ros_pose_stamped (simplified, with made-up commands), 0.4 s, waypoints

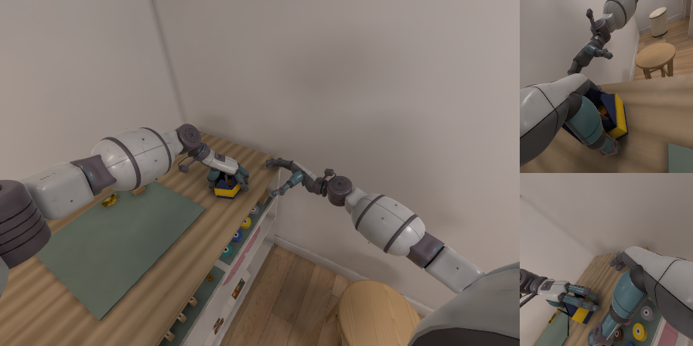R 701 -311 874, 30 94 -18, 95 -32 -6, 119, tips 21 -27 144, 30 143 145, 6 144 146. L 751 -154 840, 0 -2 -100, 29 96 -2, 98, tips 20 0 153, 35 -124 156, 8 -112 155. Base. Head -24 44. Camera 182 -33 1464, 66 -29 -69, -41 -91 0
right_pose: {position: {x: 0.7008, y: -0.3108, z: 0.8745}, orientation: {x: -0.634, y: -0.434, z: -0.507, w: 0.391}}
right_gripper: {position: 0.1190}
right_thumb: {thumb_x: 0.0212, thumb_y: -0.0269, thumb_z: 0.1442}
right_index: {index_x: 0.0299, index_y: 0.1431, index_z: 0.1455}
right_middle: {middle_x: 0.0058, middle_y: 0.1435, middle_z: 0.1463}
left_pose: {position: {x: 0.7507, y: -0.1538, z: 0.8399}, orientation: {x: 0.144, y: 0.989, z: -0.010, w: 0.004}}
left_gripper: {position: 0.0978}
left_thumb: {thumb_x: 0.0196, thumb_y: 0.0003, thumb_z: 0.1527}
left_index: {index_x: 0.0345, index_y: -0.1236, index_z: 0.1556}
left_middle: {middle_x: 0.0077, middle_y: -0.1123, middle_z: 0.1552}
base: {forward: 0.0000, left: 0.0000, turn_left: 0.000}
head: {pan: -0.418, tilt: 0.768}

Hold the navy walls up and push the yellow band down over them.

right_pose: {position: {x: 0.7008, y: -0.3108, z: 0.8740}, orientation: {x: -0.634, y: -0.434, z: -0.507, w: 0.392}}
right_thumb: {thumb_x: 0.0219, thumb_y: -0.0272, thumb_z: 0.1437}
right_index: {index_x: 0.0299, index_y: 0.1430, index_z: 0.1455}
right_middle: {middle_x: 0.0058, middle_y: 0.1437, middle_z: 0.1462}
left_pose: {position: {x: 0.7508, y: -0.1538, z: 0.8397}, orientation: {x: 0.144, y: 0.990, z: -0.009, w: 0.004}}
left_gripper: {position: 0.0996}
left_thumb: {thumb_x: 0.0196, thumb_y: 0.0013, thumb_z: 0.1527}
left_index: {index_x: 0.0348, index_y: -0.1257, index_z: 0.1556}
left_middle: {middle_x: 0.0077, middle_y: -0.1133, middle_z: 0.1552}
base: {forward: 0.0000, left: -0.0001, turn_left: 0.000}
head: {pan: -0.417, tilt: 0.767}
